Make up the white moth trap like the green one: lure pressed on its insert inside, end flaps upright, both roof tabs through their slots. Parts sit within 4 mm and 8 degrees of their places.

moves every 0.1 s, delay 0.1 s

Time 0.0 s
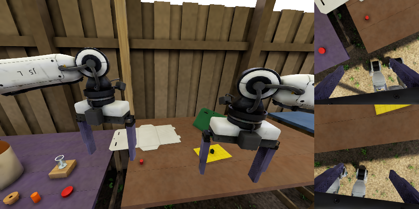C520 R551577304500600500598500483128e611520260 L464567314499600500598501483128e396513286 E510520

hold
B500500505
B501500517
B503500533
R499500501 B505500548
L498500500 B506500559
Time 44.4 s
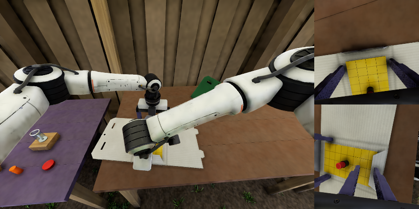C540 R492613304503594534492534406038e559521290 L495617341500600501600501491126e429535309 E509540

R500493493497500500500
R499492490494500500500
R499494489493500501500
R499495489493500501500e504496499 L500516498
R499491488493500501500 L500510498
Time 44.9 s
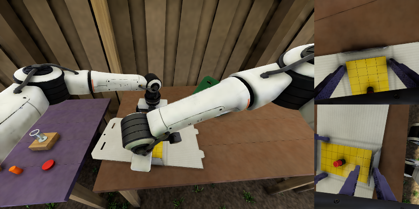C540 R492609298502597525491525404038e561520289 L495617341499600501600501491126e429534309 E509540

R500486490493499500462 L500503498
R506482496495495499500 L500492498
R514481503497490499500 L498479498499500500460
R524488508498482498500 L489468498500500500460
R533498512497476497500 L477467496500500501460
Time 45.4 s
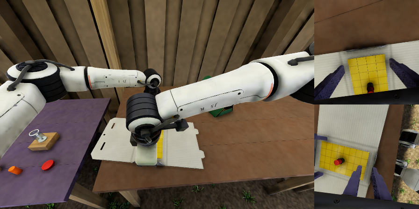C540 R497600296500598517507517402006e570516287 L493609339499600500600501491123e426530308 E509540

R537502514496473497500 L463478495500500501460
R538502514496472497500 L453492492500500501460
R538503513496472496500 L448499491500500501460e456495483
R538503513496472496500 L447500491499500501460
R538502514497472496500 L448500491499500501460
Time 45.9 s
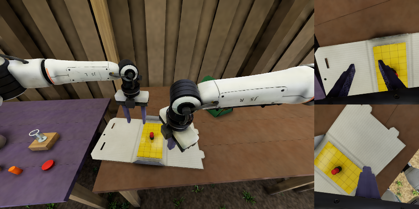C540 R518601304499600510556509417000e591521281 L468603335498600501600502491046e404526300 E509540

R538502514497472496500 L448500491500500502460
R538502514496472496500 L448500491500500502460
R539501514496472496500 L448500491499500502460
R538501514496472497500 L447500491499500502477
R535502513496472497500 L449502491
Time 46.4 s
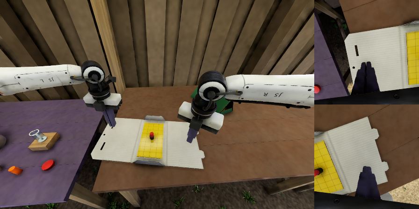C540 R539602311501600503590500456000e604525275 L440603331496600500599504491001e383529284 E509540

R525502509497472496500e506500495 L454511492500500501500e476506473
R516503506497474496500 L462521494
R519512507498483498500 L478523496500500501500
R525523509499493499500 L492519498
R519524507 L499511500
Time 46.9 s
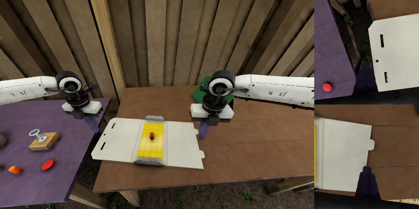C540 R552607316505600499599495491000e608528272 L424611328495600500599505491000e375533274 E509540

R507519503
R501510501
hold
hold
hold
hold
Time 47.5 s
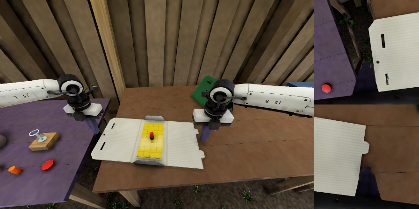C540 R553612317505600499599495491000e608531272 L424612328495600500599505491000e375533275 E509540

hold
R500500499 L501500499
R499500498
hold
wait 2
R500506501 L501506500
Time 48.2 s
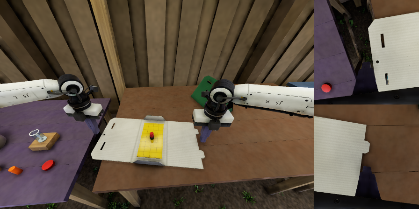C540 R553612316505600499599495491000e608531272 L424612328495600500599505491000e375533275 E509540

R500512502501500500500 L501512501500499500500
R500514501 L501513501
R499511500 L502510500
R497507500 L503506499
R495503501 L505503500
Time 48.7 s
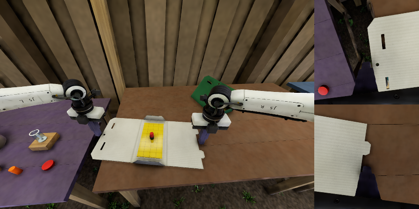C540 R553618316505600500599495491000e608533273 L425618328495600500600505492000e376535276 E509540

R494502501 L506501500
R493502501 L505501500
R493501500 L504500500
R493500500 L504499500
R492497500 L504495500
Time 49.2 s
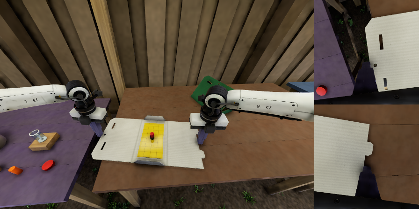C540 R552618317507600500599493491000e606533274 L426618328494600500599506492000e377535277 E509540

R493493500 L505490500
R493487501 L506483500
R493483501 L507479499
R491479500 L509475499
R490478500e497486500 L510473499
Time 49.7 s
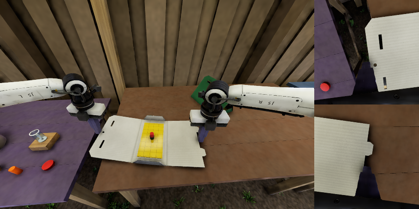C540 R551611317507600500599493491000e606530274 L427609327493600500599507492000e377532277 E509540

R489478501e496488501 L511473499
R490481501e498492500 L511477499
R494494500e499497500 L506494500
R499509500 L499512500
R502518499 L495524500
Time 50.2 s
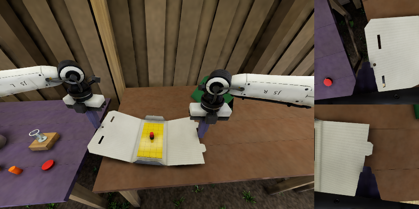C540 R549606317507600500599493491000e605527274 L429603327493600500599507492000e377531277 E509540

R502521499 L495528500e497506497
R502519499 L497524500e498504498
R501513500 L498517501
R501507500 L498509501
R502502500 L498503500
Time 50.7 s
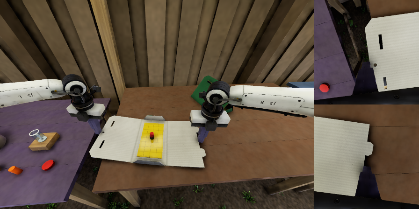C540 R551614317506600500599494491000e607531273 L426613328494600500599506491000e376533277 E509540

R503501499 L497501500
R503502499500500501500 L497502500
R502505500500500503500 L498505500500500497500
R501508500500500505500 L499508500500500495500
L499506500500500496500
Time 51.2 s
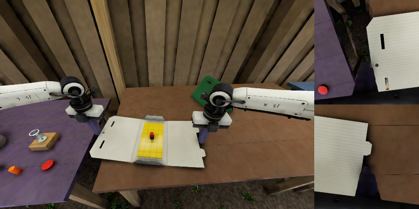C540 R552616317501600500600499491000e609533271 L425615328498600500600502492000e375534274 E509540

R500502500
hold
hold
R498501500500500501500 L501500500
R496502500 L503500500
R496500501500500501500 L505498500499500499500
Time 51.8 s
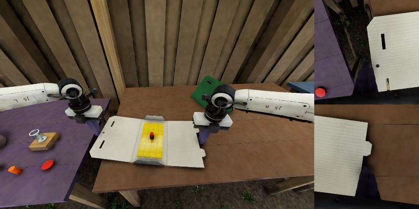C540 R552617316500600500600500491000e610533271 L425616328500600500600500491000e374535274 E509540

R495496501500500502500 L505494500499500498500
R495486500501500504500 L505484500500500497500
R493477500501500505500 L508474499500500495500
R491472500500500505500 L512466499500500495500
R487470501500500505500 L515463499500500495500
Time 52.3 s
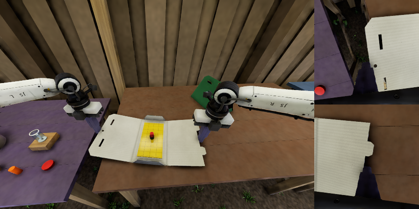C540 R550611317495600501599505491000e611531270 L428608328505600499600495492000e374533273 E509540

R483468502 L521460499
R479467501 L526460498e509482510
R475468502 L531462497
R472471502500500501500 L535465497499500499500
R468475503500500503500e481486511 L539471497499500497500
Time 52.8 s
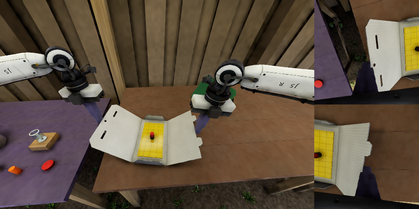C540 R540594318492600501599509491000e605524273 L440587327508600499599492491000e379525279 E509540

R465478503501500505500 L542476497499500495500
R461482503501500508500 L544482496499500491500
R460487503501500511500 L544488496499500488500
R459493504501500514500 L542494497499500486500
R459498504501500516500 L540498497499500484500
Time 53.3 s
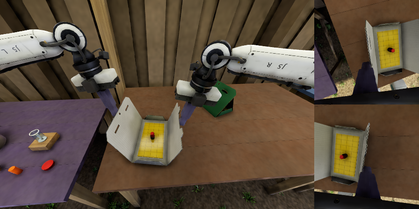C540 R523585319481598502598519491000e599522277 L460577325519598498598481492000e385521285 E509540

R460504504502500517500 L536502497499500483500e498507500
R462509503502500517500 L531505497499500483500
R469511502501500517500 L526505498499500483500
R476512502501500517500 L522505499499500484500
R484512502502500515500e512523494 L518505499499499485500
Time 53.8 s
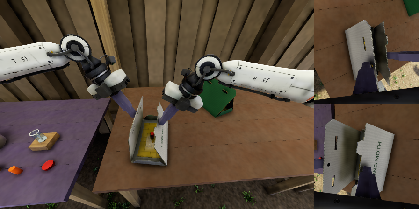C540 R501588321450586504586550492000e600535279 L480578323550587495586450492000e383528284 E509540

R489511501502500513500e512520493 L514504499499499486500
R494507501501500510500 L509503499499500490500
R497504500500500506500 L505502500499501494500
R499502500500500503500 L502501500500500497500
L501500500
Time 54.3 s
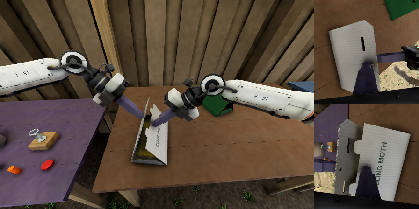C540 R497590322434575506575566493000e604541276 L485579323565576494575435493000e380533282 E509540

L500500500500500500500
hold
hold
L504501500
L508503499
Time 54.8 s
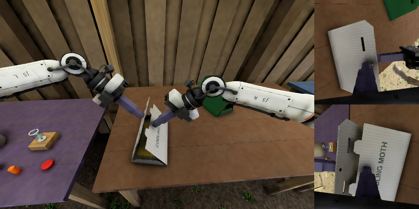C540 R497590322434575506575566493000e604542276 L485579323565575494575434494000e381533282 E509540

L509503499
L508503499
L506503499
R500500500 L506503500
R501499500 L506503500e504495504
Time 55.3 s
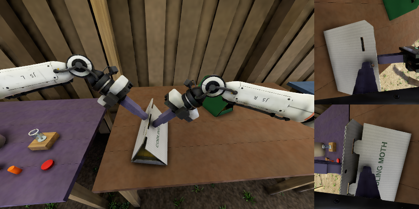C540 R497590322434575506575566493000e604542276 L489580322565575494575434494000e383533285 E509540

R502499500 L506503500e504496504
R502499500 L506503500
R502499500 L506503499
R502499500 L505503499
L504503499
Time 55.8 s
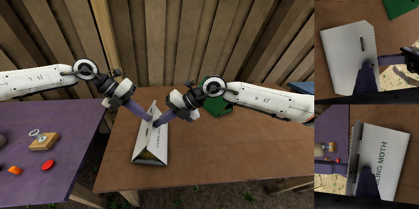C540 R498591321434575506575566493000e605542276 L492583322565575494575434494000e384533286 E509540

R501499500 L504503499
L503502500
L502502500
hold
hold
R503496500 L497499500
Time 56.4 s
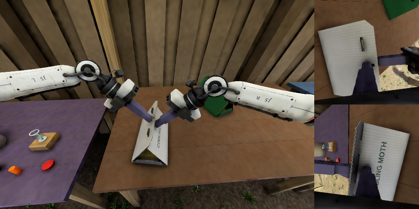C540 R498591321434575506575566493000e605542275 L494583322565575494575434493000e385533287 E509540

R508492499 L493494501
R513487499 L488486502
R517482498500500500540 L483481501500500500540
R524476496499500498540 L474477500500500502540
R531472493499500495540 L465476499500500505540
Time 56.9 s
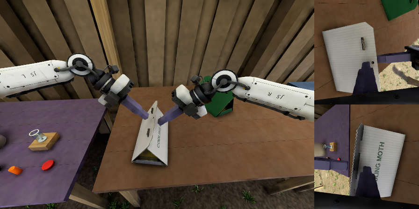C541 R505584321434575506575566493000e610538271 L487577322565576494575435494000e381532282 E509540

R536472490499500490540 L457479497501500511540
R539473487499500485540 L452483495501500515540e492485486
R542474486498500483540 L449485494501500516540
R541475486498500484539 L450486494501501516540
R532481490498500488500 L461490496501501513521
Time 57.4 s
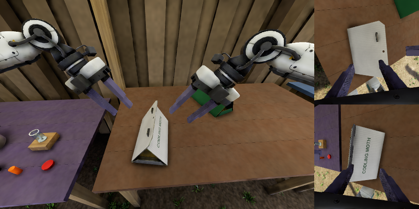C540 R525568315453588505588547492091e615525265 L462566320547588496588453493089e376526274 E509540

R521488494499499492500e501486495 L475493498500500508500
R510494497499499496500e499490498 L487497499500500504500
L496499500500500502500
R500501500500500499500 L500500500
hold
